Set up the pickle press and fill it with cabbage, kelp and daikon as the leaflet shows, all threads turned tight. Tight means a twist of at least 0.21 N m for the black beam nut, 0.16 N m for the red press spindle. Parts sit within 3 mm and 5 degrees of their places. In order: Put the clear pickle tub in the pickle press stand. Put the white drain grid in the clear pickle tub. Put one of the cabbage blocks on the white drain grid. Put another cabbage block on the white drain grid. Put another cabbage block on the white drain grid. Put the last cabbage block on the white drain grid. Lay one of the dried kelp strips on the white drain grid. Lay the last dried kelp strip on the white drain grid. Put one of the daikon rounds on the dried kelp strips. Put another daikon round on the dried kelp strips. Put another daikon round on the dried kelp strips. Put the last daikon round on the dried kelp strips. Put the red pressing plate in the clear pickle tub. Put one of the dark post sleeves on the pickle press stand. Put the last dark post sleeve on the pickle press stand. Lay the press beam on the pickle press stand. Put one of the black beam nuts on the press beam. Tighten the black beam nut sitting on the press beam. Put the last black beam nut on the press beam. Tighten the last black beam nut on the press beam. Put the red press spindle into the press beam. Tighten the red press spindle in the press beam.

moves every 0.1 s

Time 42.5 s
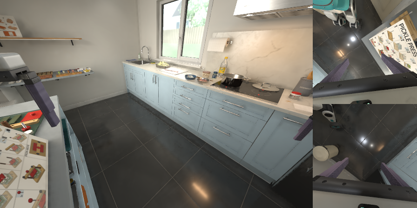C531 R659599318500600500528500596128e628529250 L413548302500600500403500476128e371509246

L499500499 B499500444
R500500500 B499500449
R499500501 B500500454
B500500459
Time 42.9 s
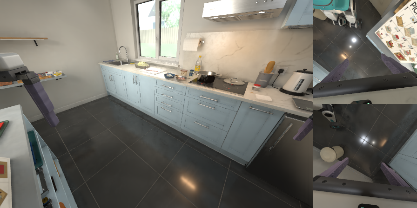C531 R659599318500600500528500596128e628529250 L413548302500600500403500476128e371509246

B500501465
B500500471
L499500499 B500500477
R500500501 B500500484
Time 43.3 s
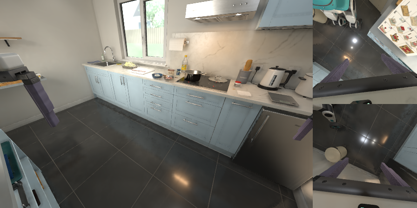C531 R659599318500600500528500596128e628529250 L413548302500600500403500476128e371509246

R499500502 B500500491
L499500500
R500500500 B502500502
B507500506
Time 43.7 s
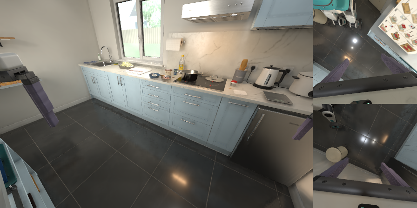C531 R659599319500600500528500596128e627529251 L413548302500600500403500476128e371509246

B513500510
B518500515
B523501519
B527501522
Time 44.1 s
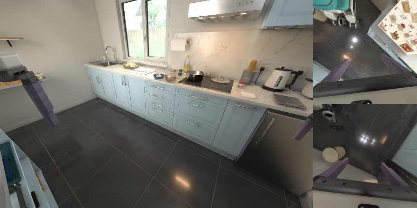C531 R659599319500600500528500596128e627529251 L413548302500600500403500476128e371509246

R499500501 L499501500 B532501526
B536501530
R499501501500499500500 B541501534
B545501537
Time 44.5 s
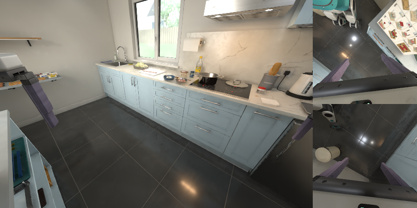C531 R659599319500600500528500596128e627529251 L413548301500600500403500476128e370509246

R500500501 B548502540
B552502543
L499500500500499500500 B556502546
B559503549
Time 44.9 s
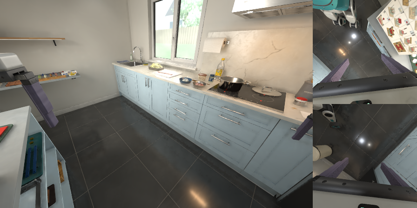C531 R659599319500600500527500596128e627529251 L413548301500600500403500475128e370509246

B561503551
B564503553
B566503555
R500500501 B568504557
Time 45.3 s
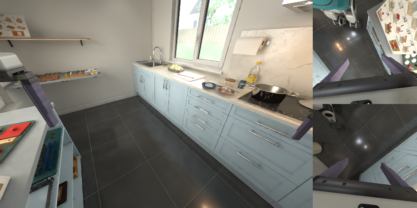C531 R659599319500600500527500596128e627529251 L413548301500600501403500475128e370509246

B570504558
B572504560
B572504560
B573504561
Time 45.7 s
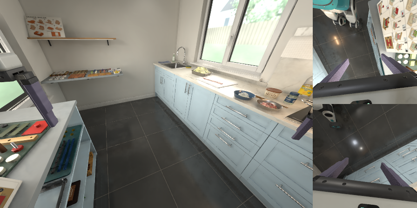C531 R659599319500600500527500596128e627529251 L413548301500600500403500475128e370509246

B573504561
B573504561
B573504560
B573504560
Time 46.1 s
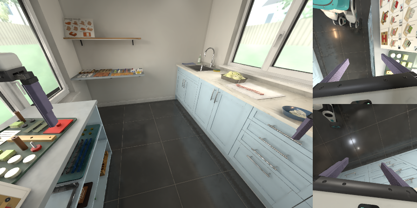C531 R659599319500600500527500596128e627529251 L413548301500600500403500475128e370509246

B571504559
B569504558
B568504557
B566503555
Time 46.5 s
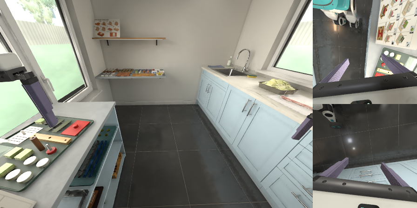C531 R659599319500600500527500596128e627529251 L413548301500600500403500475128e370509246

B564503553
B561503551
B558503548
B555502545
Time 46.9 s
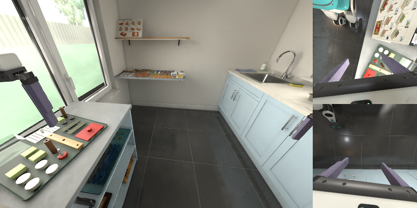C531 R659599319500600500527500596128e627529251 L413548301500600500403500475128e370509246

B552502543
B548502540
B544501537
B539501533
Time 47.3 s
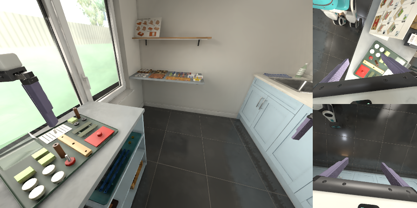C531 R659599319500600499527500596128e627529251 L413548301500600500403500475128e371509246

R501500499 B535501529
B531501526
R500500499 B527501522
B522500518
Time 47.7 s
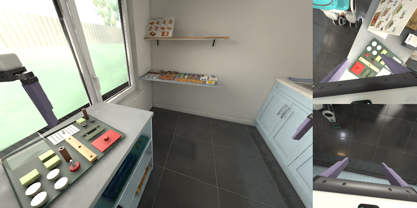C531 R659599319500600500527500596128e627529251 L413548301500600500403500475128e370509246

R501499498 L501500500 B517500514
B511500510
B506500506
hold
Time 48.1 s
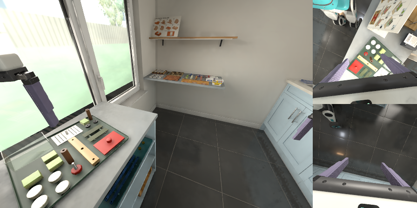C531 R659599319500600500527500596128e627529251 L413548301500600500403500475128e371509246

L500499499 B501500505
B501500512
B502500521
R499500502 B503500528
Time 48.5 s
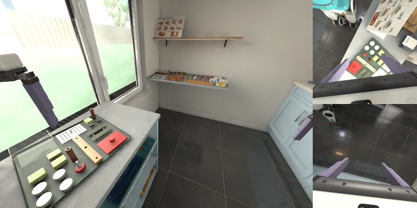C531 R659599319500600500527500596128e627529251 L413548301500600500403500475128e371509246

L499500500 B503500535
B503500542
R499500500 L499500499 B504500549
B505500555
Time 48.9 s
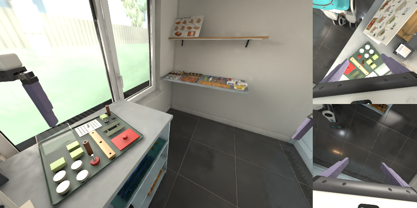C531 R659599319500600500527500596128e627529251 L413548301500600500403500475128e370509246

R499500501 B505500561
B505501565
B506501570
B506500574
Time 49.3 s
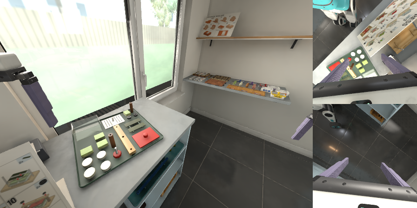C531 R659599319500600500527500596128e627529251 L412548301500600500403500475128e370509246

R500500501 B506500577
L500500499 B506501579
B507501580
B507500581
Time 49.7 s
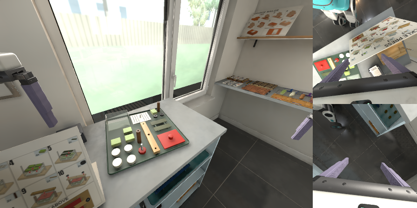C531 R659599319500600500527500596128e627529252 L412548301500600500403500475128e370510246

B506500582
R500500500 B506500581
B507501580
B507501578
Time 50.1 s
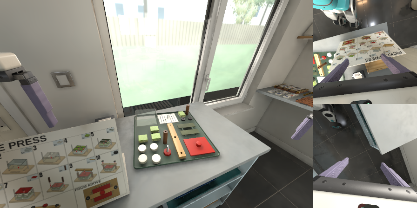C531 R659599319500600500527500596128e627529252 L412548301500600501403500475128e370510246

B506501575
B505500571
B505500567
B505500562
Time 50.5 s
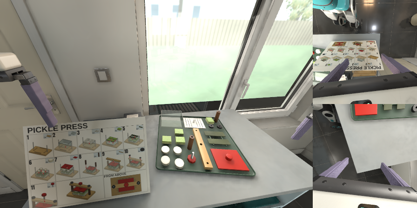C531 R659599319500600500527500596128e627529252 L412548301500600500403500475128e370510246

R501500500 B505500557
L500500501 B504500551
R501500499 B503500544
L501500500 B503500537
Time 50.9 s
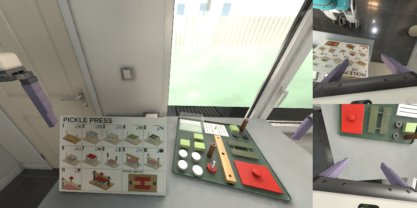C531 R659599319500600500527500596128e627529253 L412548301500600500403500475128e370509244

B503500531
B502500523
R501500499 B501500515
R501500498 L501500500 B501500508
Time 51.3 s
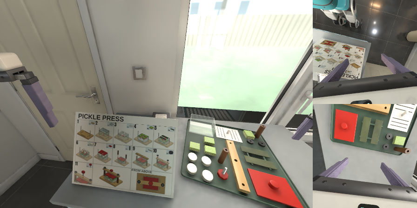C531 R659599319500600500527500596128e627529251 L413548301500600500403500475128e371509246

hold
B500500501
B500500502
B500500505
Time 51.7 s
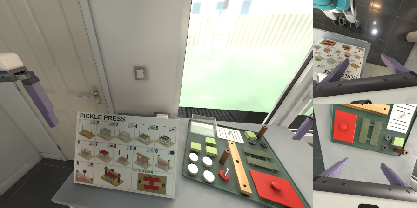C531 R659599319500600500527500596128e627529251 L413548301500600500403500475128e371509246

B500500507
B501500508
B501500508
B501500510
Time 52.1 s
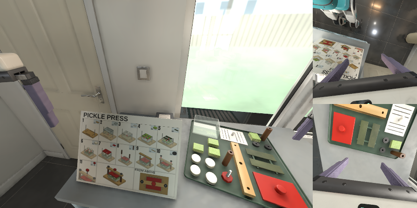C531 R659599319500600500527500596128e627529251 L413548301500600500403500475128e371509246

B501500511
B501500513
B501500514
B501500514
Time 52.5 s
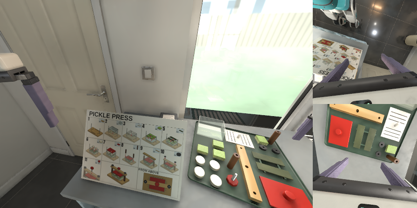C531 R659599319500600500527500596128e627529251 L413548301500600500403500475128e371509246

B501500515
B501500516
B501500516
B502500517
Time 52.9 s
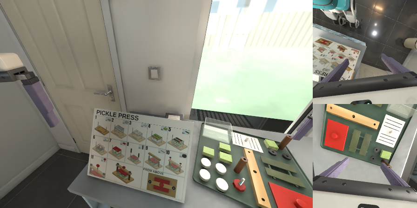C531 R659599319500600500527500596128e627529251 L413548301500600500403500475128e371509246

B502500517
B501500517
B501500517
B502500518
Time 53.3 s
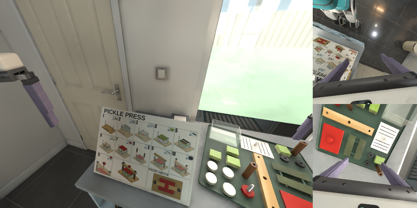C531 R659599319500600500527500596128e627529251 L413548301500600500403500475128e371509246

B502500517
L500500501 B501500517
B501501516
B501500516
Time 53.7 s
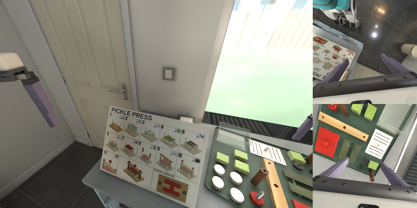C531 R659599319500600500527500596128e627529251 L413548302500600500403500475128e370509246

B501500515
B501500514
B501500513
B501500512
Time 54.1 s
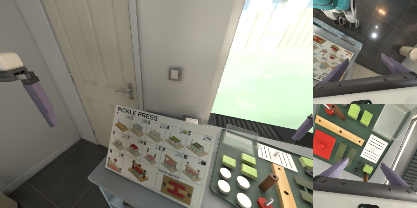C531 R659599319500600500527500596128e627529251 L413548302500600500403500475128e371509246

B501500510
B501500509
B501500508
B501500507
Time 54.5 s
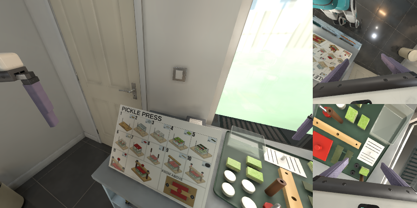C531 R659599319500600500527500596128e627529251 L413548302500600500403500475128e371509246

B500500506
B500500504
B500500502
hold
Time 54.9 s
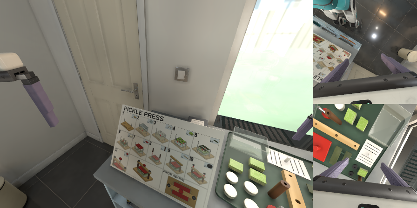C531 R659599319500600500527500596128e627529251 L413548302500600500403500475128e371509246

hold
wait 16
B500500501
B500500511
B500500527
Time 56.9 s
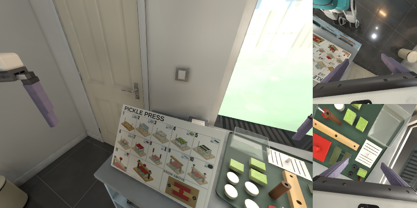C531 R659600319500600500527500596128e627529251 L413548302500600500403500475128e370509246

R499499501 B500500544
R498499502 L498500499 B500500556
B500500560
B500500555
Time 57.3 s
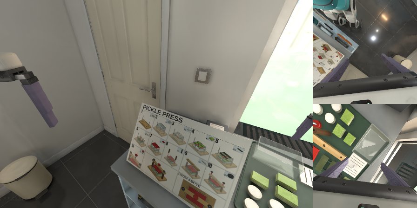C531 R659599319500600500527500596128e627529251 L413548301500600500403500475128e371509246

B500500543
B500500526
R501501499 L501500501
R502501498 L502500501
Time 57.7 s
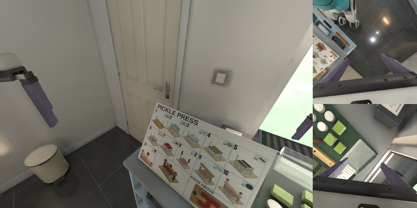C531 R659599319500600500527500596128e627529251 L413548301500600500403500475128e371509246

hold
L500500500
hold
hold
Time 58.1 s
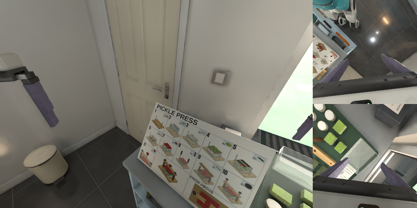C531 R659599319500600500527500596128e627529251 L413548302500600500403500475128e371509246

R500500500
hold
hold
R500501499500504500500
R499502497500508500500
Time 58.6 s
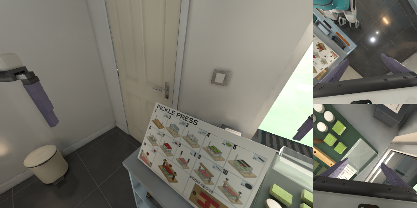C531 R659600318500600500531500595128e628529251 L413548302500600500403500475128e371509246

R499503495500512500500
R498504494500515500500
R498505494500516500500
R499504494500516500500
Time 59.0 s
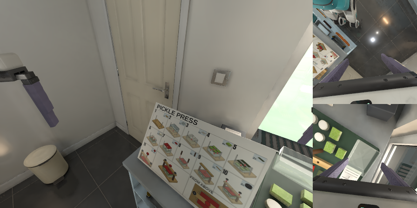C531 R658602316500600500552500586128e629530247 L413548302500600500403500475128e371509246

R498504494500516500500
R498504494500516500500
R498504494500516501500
R499504494500515501500
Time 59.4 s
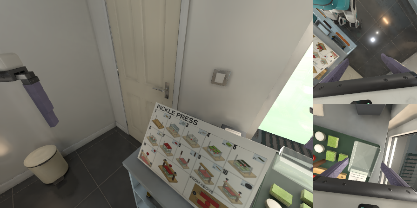C531 R657603313500600500571500570128e631531244 L413548302500600500403500475128e371509246

R499503496500512500500
R499502497500508500500
hold
R500501499500501500500
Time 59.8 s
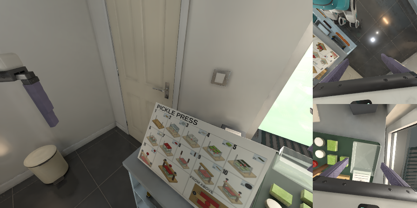C531 R657604312500600500578500563128e631531242 L413548302500600500403500475128e371509246

R500500500
hold
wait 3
R500504500
R499509500
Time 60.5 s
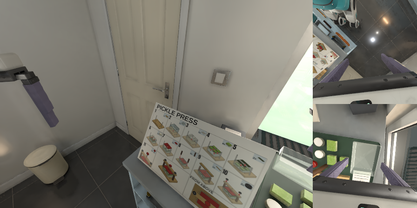C531 R657605312500600500578500563128e631532242 L413548302500600500403500475128e371509246

R499515500
R500519500
R500520500
R500520500
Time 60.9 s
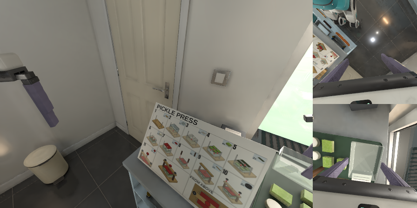C531 R657613312500600500578500563128e631534243 L413548302500600500403500475128e371509246

R500516500
R500510500
R500505500
hold
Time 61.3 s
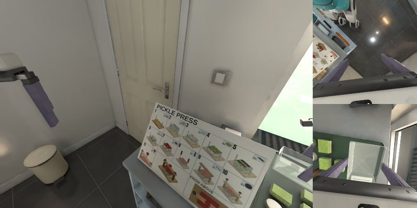C531 R657618312500600500578500563128e631535243 L413548302500600500403500475128e371509246

hold
hold
R500499500500501500497
hold
R500500500
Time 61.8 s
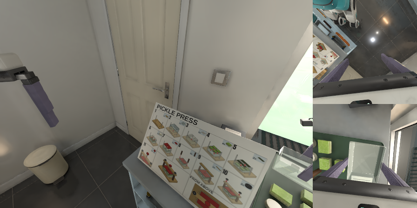C531 R657617312500600500579500562125e631535243 L413548302500600500403500475128e371509246

R500500500500500500497
hold
R500500500500500500497
hold
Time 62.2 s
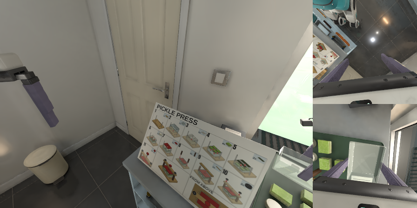C531 R657617312500600500579500562120e631535243 L413548302500600500403500475128e371509246

R500500500500500500497
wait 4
R500492500
R498482501
R490471505500502500500
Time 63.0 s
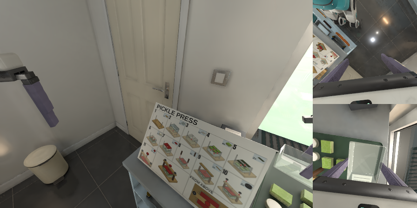C531 R656612313500600500579500562120e631534243 L413548302500600500403500475128e370509246

R480464509500504500500
R471462513500504500500
R466464515500504500500
R463466517500505500500
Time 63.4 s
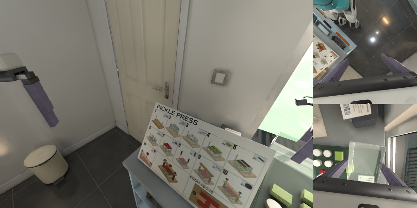C531 R643596319500600500583500556120e630530244 L413548302500600500403500475128e371509246

R463467517500505500500
R463468517500504500500
R465470515500504501500
R471476512500504501500
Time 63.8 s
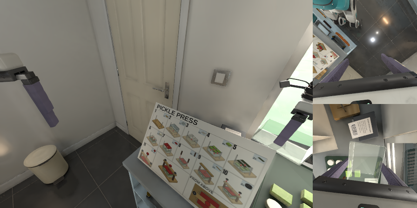C531 R628583326500600500586500550120e627524250 L413548301500600500403500475128e371509246

R480483509
R490491505500501500500
hold
hold
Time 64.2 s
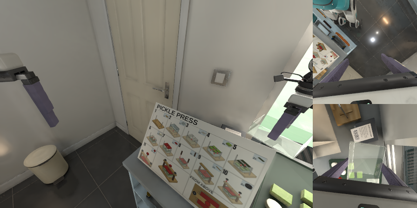C531 R624579328500600500587500549120e624521253 L413548302500600500403500475128e371509246

hold
B500500503
B500500514
B500500529
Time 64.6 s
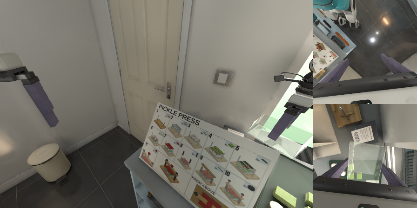C531 R624580328500600500587500549120e625522251 L413548301500600500403500475128e371509248

R498499501 B500500543
L498500499 B500500555
B500500564
R499500500 B500500569
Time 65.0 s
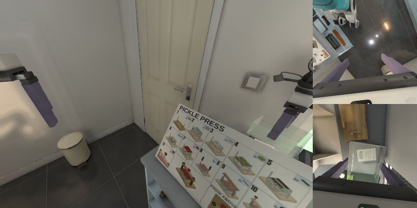C531 R624580328500600500587500549120e625521250 L412548301500600500403500475128e371509249

B500500570
B500500568
R500499500 B500500563
B500500555
